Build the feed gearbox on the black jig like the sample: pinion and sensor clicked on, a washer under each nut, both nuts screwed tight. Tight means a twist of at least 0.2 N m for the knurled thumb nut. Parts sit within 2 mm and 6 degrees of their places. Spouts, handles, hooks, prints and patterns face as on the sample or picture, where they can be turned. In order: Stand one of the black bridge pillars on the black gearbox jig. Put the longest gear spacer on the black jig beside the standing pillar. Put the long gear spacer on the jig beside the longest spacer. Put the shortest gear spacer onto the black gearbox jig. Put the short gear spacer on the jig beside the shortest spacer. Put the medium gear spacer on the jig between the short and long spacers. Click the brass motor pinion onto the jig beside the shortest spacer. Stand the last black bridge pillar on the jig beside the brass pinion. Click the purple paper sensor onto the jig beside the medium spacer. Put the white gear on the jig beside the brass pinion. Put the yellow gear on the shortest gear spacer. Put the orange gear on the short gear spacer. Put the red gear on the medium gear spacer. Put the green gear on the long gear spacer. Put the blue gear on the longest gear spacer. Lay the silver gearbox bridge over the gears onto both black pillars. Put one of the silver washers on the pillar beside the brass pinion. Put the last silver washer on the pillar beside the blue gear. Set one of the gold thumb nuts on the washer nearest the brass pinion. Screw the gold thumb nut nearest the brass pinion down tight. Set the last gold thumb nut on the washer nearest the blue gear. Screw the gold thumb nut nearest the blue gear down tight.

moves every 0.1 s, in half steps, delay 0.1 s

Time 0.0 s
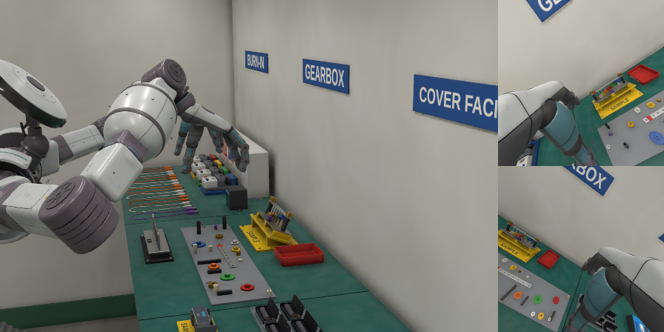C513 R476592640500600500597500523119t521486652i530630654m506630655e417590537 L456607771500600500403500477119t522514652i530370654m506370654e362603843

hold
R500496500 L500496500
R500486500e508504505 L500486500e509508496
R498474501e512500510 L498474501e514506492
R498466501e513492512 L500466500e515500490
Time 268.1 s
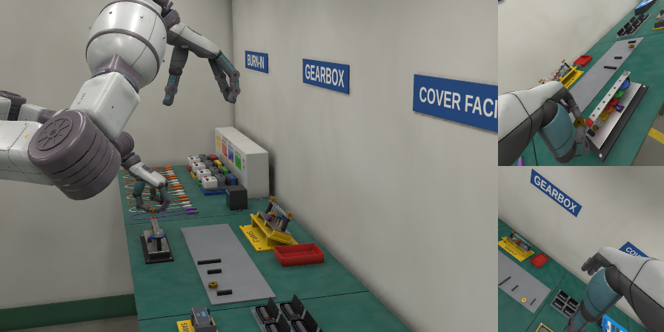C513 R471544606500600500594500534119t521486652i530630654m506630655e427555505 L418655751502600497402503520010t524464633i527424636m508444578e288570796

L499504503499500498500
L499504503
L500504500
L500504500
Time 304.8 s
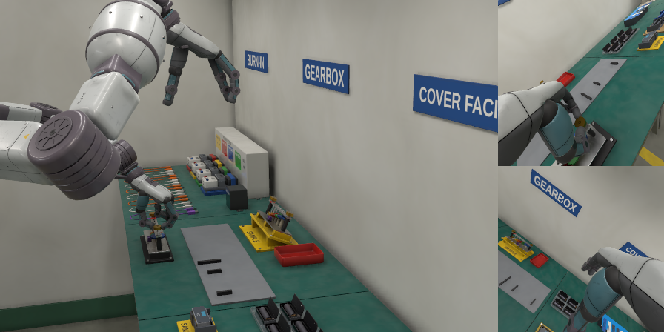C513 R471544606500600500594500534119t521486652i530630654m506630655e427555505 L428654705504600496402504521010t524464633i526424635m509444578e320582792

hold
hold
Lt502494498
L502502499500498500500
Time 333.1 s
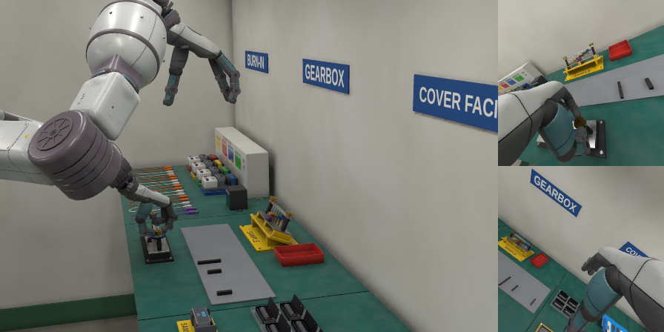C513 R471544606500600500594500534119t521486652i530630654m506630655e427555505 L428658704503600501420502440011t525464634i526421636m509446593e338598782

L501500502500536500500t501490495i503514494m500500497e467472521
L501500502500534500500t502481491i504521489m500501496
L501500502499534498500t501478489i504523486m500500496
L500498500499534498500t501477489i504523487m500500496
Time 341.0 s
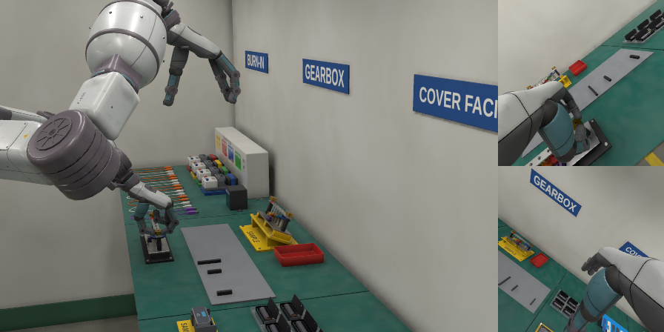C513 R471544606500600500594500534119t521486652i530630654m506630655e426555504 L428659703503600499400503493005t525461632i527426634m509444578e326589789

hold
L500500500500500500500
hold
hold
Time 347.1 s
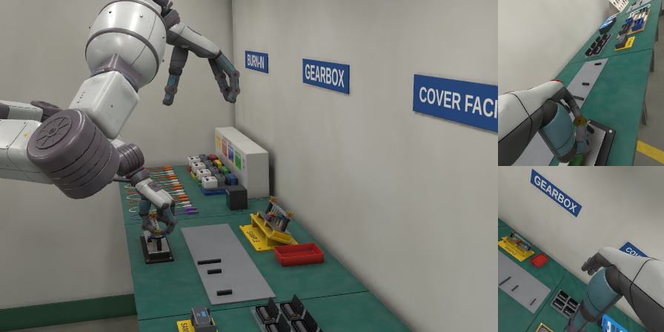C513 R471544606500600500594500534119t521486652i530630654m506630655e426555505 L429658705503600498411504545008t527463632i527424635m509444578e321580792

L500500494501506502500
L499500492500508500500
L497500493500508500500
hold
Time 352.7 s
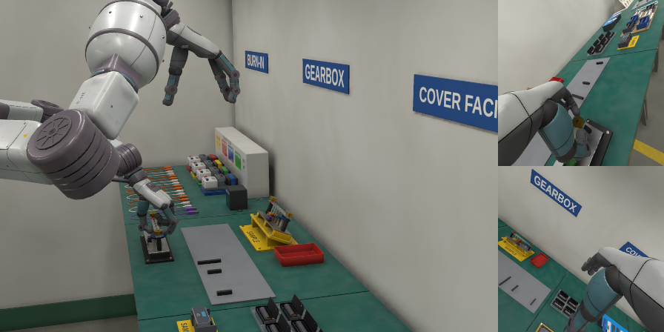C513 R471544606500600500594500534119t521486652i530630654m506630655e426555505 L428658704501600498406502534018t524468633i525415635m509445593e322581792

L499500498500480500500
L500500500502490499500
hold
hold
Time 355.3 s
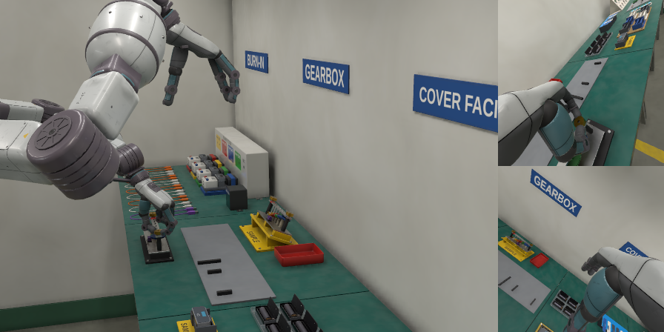C513 R471544606500600500594500534119t521486652i530630654m506630655e426555505 L429659705502600499410502543007t525462633i526424635m509446580e322579792

L502500499499538503500
L499500498499538503500
L499500498500538500500
L499500496500534500500e516488498
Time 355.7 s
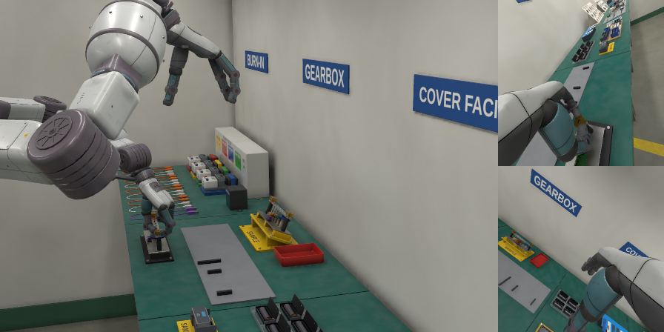C513 R471544606500600500594500534119t521486652i530630654m506630655e427555505 L429658705501600498423502563008t528462633i526423635m509445579e324576792

L499500496498524501500
L497500497498516501500
L497500499500512500500t497478489
L497500499501510502500
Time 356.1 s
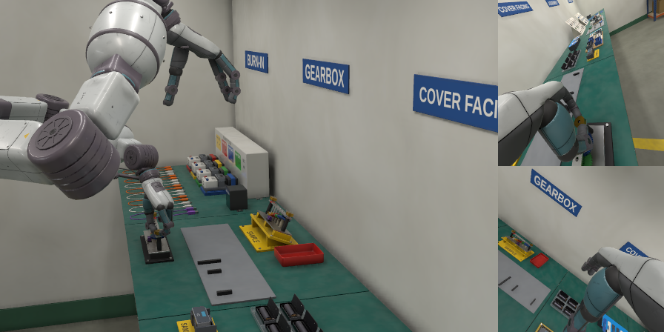C513 R471544606500600500594500534119t521486652i530630654m506630655e427555505 L429658704501600497435503576008t530462633i526423635m509445579e327574792

L503500501501508502500
L503500503500508500500
hold
hold
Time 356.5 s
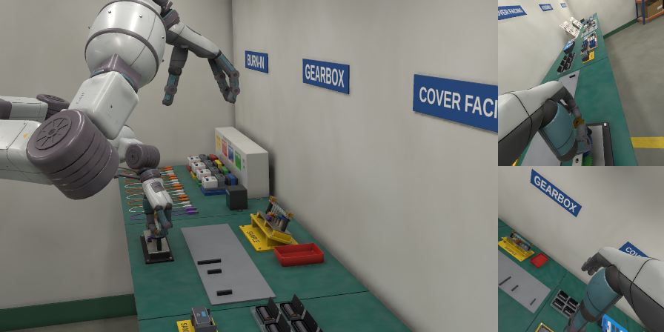C513 R471544606500600500594500534119t521486652i530630654m506630655e426555505 L428659704501600498440502580007t528462633i527424635m509445579e327575791

L500500500
hold
hold
Lt498478490
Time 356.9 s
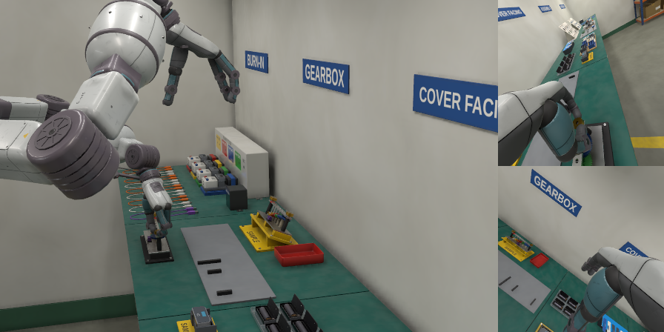C513 R471544606500600500594500534119t521486652i530630654m506630655e427555505 L428659704501600498440503580007t527462633i527425635m509445579e327575791

L500500500500500500500
hold
hold
hold
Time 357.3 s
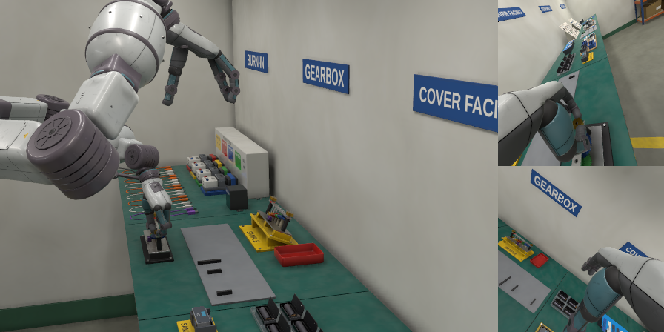C513 R471544606500600500594500534119t521486652i530630654m506630655e427555505 L428659704501600498440503580007t526461633i527425635m509445579e327575791

Lt499479490
L503500503t499490496i502511495
L506500504501502502500t501500500i500501500
L507500506t500501500i500499500
hold
Lt499500499
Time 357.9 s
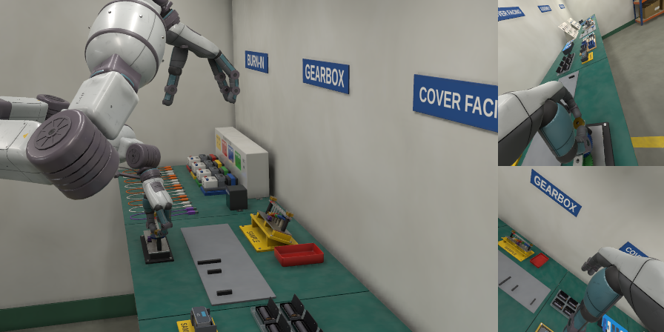C513 R471544606500600500594500534119t521486652i530630654m506630655e426555505 L428658704501600498441502580010t527464633i526423636m509445579e328575791

Lt499501499i500500499
Lt498505500i499495499m500500502
Lt498509500i499490499m500501507
Lt498511500i498485499m500500507
L500500500t498510504i498488502m500500507
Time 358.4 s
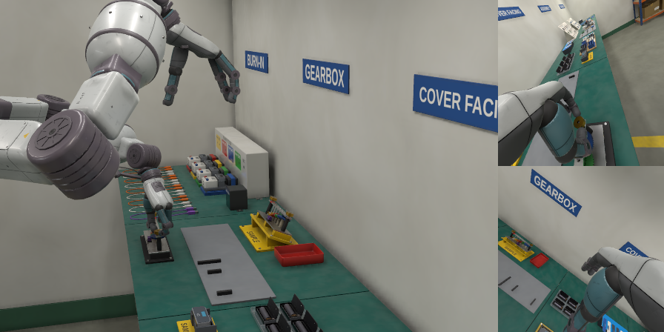C513 R471544606500600500594500534119t521486652i530630654m506630655e427555505 L429658704500600498441502581018t525469633i526417635m509445581e328575791

Lt498509511i498491508m500500507
Lt496509515i498495511m500501506
Lt497512516i498493515
Lt497512512m500500502
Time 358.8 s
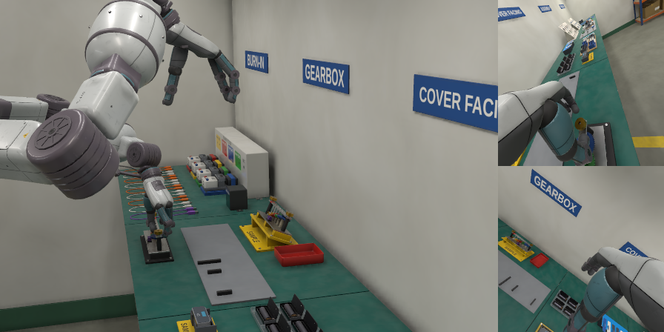C513 R471543606500600500594500534119t521486652i530630654m506630655e427555505 L429657704501600498441502580032t523477641i523403642m509446591e328574791

Lt498514508i499496506
Lt500514503i500499501
Lt497515501
Lt497517500
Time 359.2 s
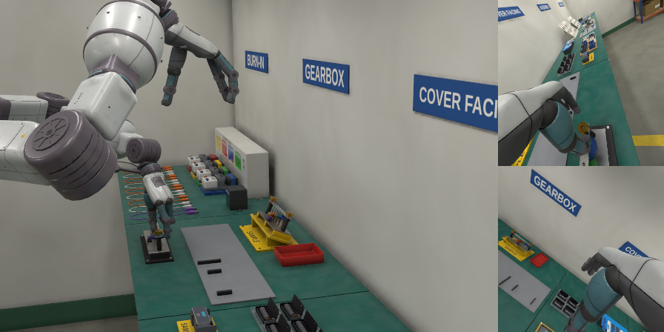C513 R471544605500600500594500534119t521486652i530630654m506630655e426555504 L429654703500600500440500580033t523474652i521397653m509446593e329573791

Lt500520500
Lt499523501
L497524510t499524501
L495514508t500526502
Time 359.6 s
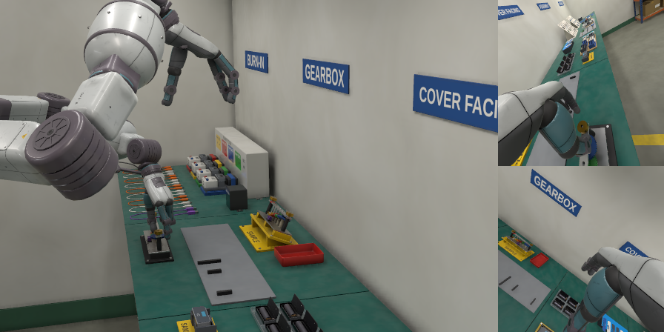C513 R471544605500600500594500534119t521486652i530630654m506630655e426555504 L429655703500600500440500580034t524475649i522397653m509446593e329573791

L495498508495496498500t501523501
L495474504495486498500t500516500
L496444500497476497500t498495501
L492432497501470497500t498488501e476468509
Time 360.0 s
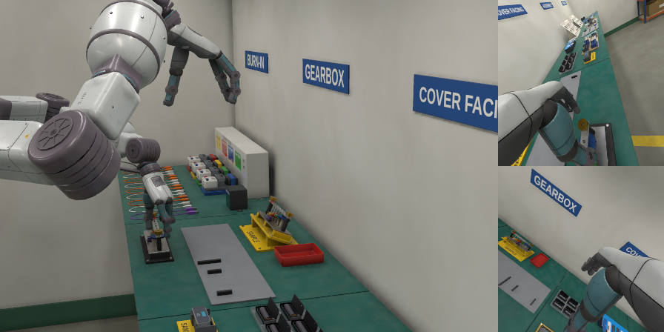C513 R471544607500600500594500534119t521486652i530630654m506630655e427555505 L429651705500600498435501576059t524501651i522397653m509446593e325571793

L488432496502468499500t499488500e478464509
L490432495501468502500
L490440497501470502500t498497500
L489448498500474500500
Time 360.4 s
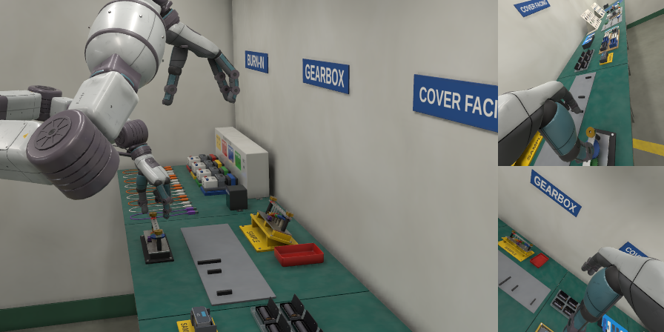C513 R471543606500600500594500534119t521486652i530630654m506630655e427555505 L427638704500600499421501561047t522488652i522397653m509446593e322566794

L489460498500480500500
L490470497503488501500t499500500
L492484497503494501500
L497494497500498500500t500501500
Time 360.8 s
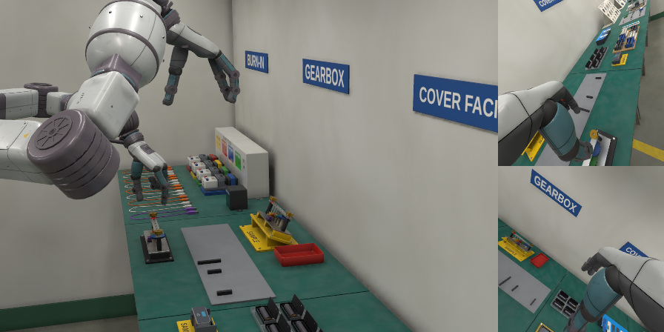C513 R471544606500600500594500534119t521486652i530630654m506630655e427555505 L424628703500600500412500548046t520487652i522397653m509446593e319563794

Lt501501500
hold
Lt501500500
Lt501500500
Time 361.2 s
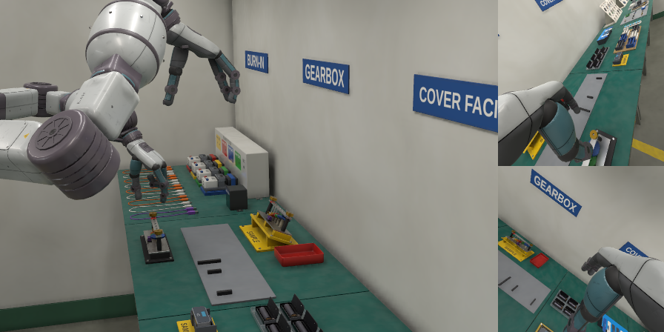C513 R471544606500600500594500534119t521486652i530630654m506630655e427555505 L424628703500600500412500547046t520488652i522397653m509446593e319563794

hold
hold
hold
hold
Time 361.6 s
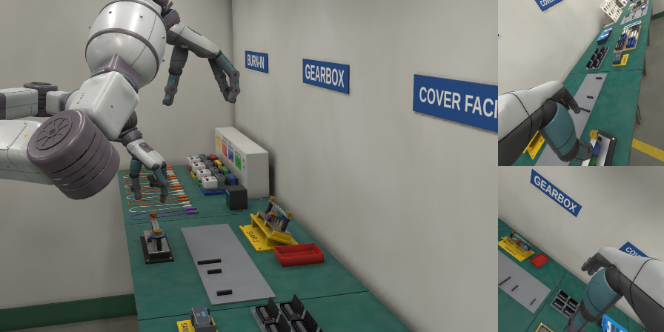C513 R471544606500600500594500534119t521486652i530630654m506630655e427555505 L424628703500600500412500547046t521488652i522397653m509446593e319563794

hold
hold
hold
hold
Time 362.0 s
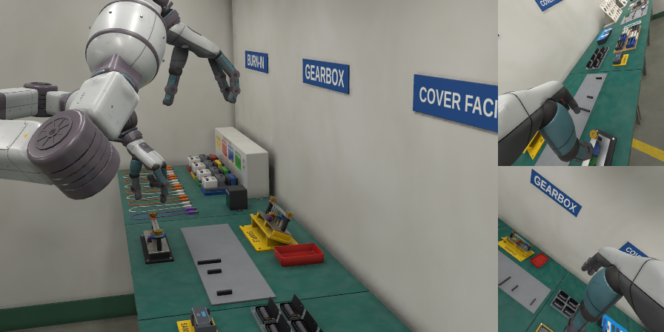C513 R471544606500600500594500534119t521486652i530630654m506630655e427555505 L424628703500600500412500547046t521488652i522397653m509446593e319563794

done
